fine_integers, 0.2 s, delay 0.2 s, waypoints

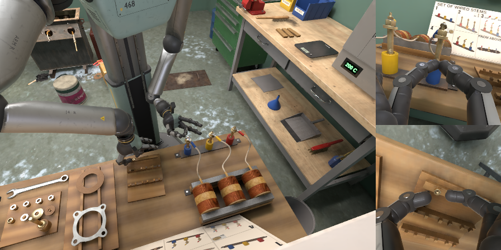R 273 -239 23, 0 0 -100, 0 100 0, 18, tips 0 -18 129, 23 102 129, 0 17 131, -23 102 129. L 333 -25 64, 94 -28 19, -30 -95 10, 0, tips 0 9 143, 23 -90 138, 0 -5 147, -23 -90 138. Base. Camera 728 -372 762, -46 44 -77, 67 74 3
27309,-23862,2319,30,-31410,55,1753,0,-1846,12910,2303,10214,12929,0,1677,13082,-2303,10227,12908,33264,-2508,6384,18202,-1723,21722,0,0,907,14346,2303,-9025,13826,0,-525,14670,-2303,-9050,13814,0,0,0

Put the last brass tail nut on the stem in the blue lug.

27177,-23885,1748,21,-31413,50,1742,0,-1835,12917,2303,10282,12979,0,1697,13103,-2303,10165,12993,33255,-2569,6370,18248,-1697,21718,27,0,638,14294,2303,-8975,13847,0,-91,14491,-2303,-9088,13796,7,-2,-3
